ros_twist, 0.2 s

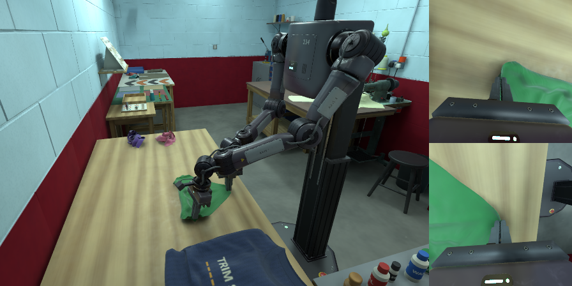R 418 4 815, 1 0 -100, -100 -1 -1, 2. L 607 154 831, 21 0 -98, 17 -98 3, 2. Base. Camera 730 857 1463, -25 -87 -42, -96 28 0

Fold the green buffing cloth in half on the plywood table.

right_twist: {linear: {x: 0.023, y: -0.015, z: 0.065}, angular: {x: -0.01, y: -0.09, z: 0.16}}
right_gripper: {position: 0.000}
left_twist: {linear: {x: -0.017, y: 0.006, z: 0.054}, angular: {x: -0.05, y: -0.03, z: 0.09}}
left_gripper: {position: 0.000}
cmd_vel: {linear: {x: 0.000, y: 0.000}, angular: {z: 0.00}}
